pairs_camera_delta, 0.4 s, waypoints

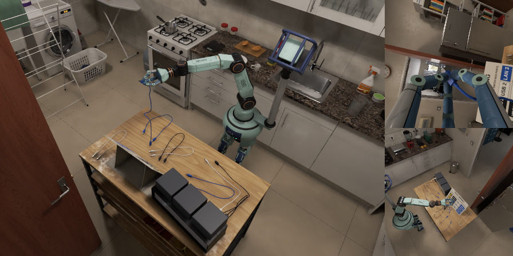R -285 -276 1616, -89 37 -28, 15 80 58, 8, tips 0 -9 143, 13 5 145, -12 5 145. Base. Camera 1574, 6 -69 -72

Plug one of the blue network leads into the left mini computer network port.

position x=+40 y=-52 z=-56 rotation rx=+5.0 ry=-14.0 rz=-5.4 grip=-8 thumb thumb_x=+0 thumb_y=+2 thumb_z=-1 index index_x=-18 index_y=-4 index_z=-10 middle middle_x=+18 middle_y=-2 middle_z=-9
